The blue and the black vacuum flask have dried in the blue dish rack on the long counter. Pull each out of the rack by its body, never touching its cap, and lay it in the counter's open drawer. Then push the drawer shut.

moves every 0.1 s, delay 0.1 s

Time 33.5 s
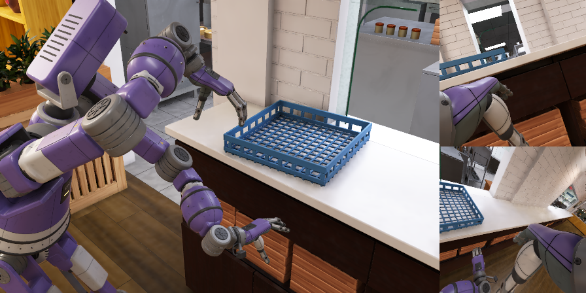C528 R494614496500600500598500483096t515488623i521606624m504606625r487607622e444589432 L536728505561578514444555438096t515511623i521396625m504396625r488395622e457675541

L500500500
hold
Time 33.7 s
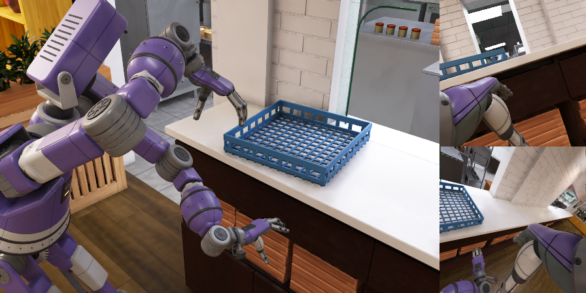C528 R494614496500600500598500483096t515488623i521606624m504606625r487607622e444589432 L536728504561578514444555438096t515511623i521396625m504396625r488395622e457674540

hold
hold
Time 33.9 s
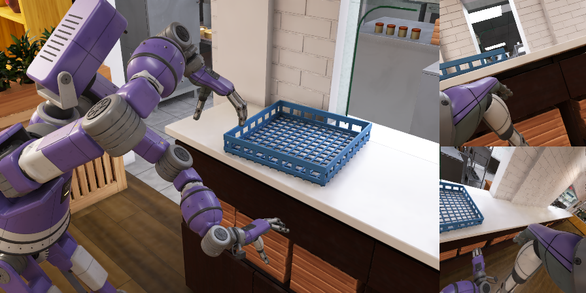C528 R494614496500600500598500483096t515488623i521606624m504606625r487607622e444589432 L536728504561578515444555438096t515511623i521396625m504396625r488395622e457674540

hold
hold
